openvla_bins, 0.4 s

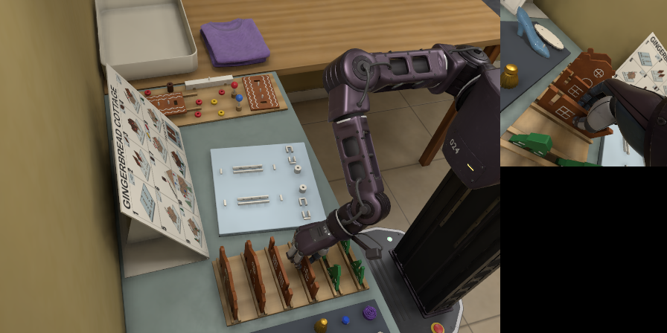R 118 206 908, -12 63 77, -97 9 -23, 16, tips 13 25 104, 20 53 106, 5 54 105, -8 34 56, -18 33 50. Base. Camera 1750, 5 -62 -79

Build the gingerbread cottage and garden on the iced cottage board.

128 128 128 128 128 128 5 128 132 128 128 121 128 128 122 128 128 128 128 128 128 128 128 128 128
